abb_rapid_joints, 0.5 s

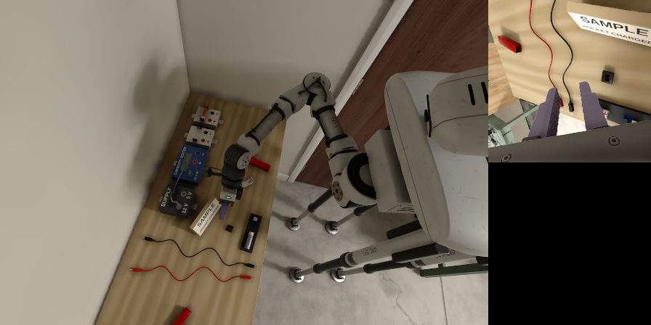R joints 79 97 -95 131 112 -49 49, 629 41 149, 16 59 -80, -7 -80 -60, 26. Torso joints 655. Base. Camera 623 292 1036, -6 -45 -89, -100 -3 8
MoveAbsJ [79.0,97.2,-94.7,130.5,111.7,-48.6,49.4], vmax, fine, tool0;
g_MoveTo 25.7;
Set_torso [654.5];
Set_base [0.0,0.0,0.0];

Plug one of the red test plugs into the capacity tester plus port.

MoveAbsJ [49.8,95.5,-98.0,111.7,135.2,-71.7,54.5], vmax, fine, tool0;
Set_torso [652.8];
Set_base [0.2,0.0,0.0];
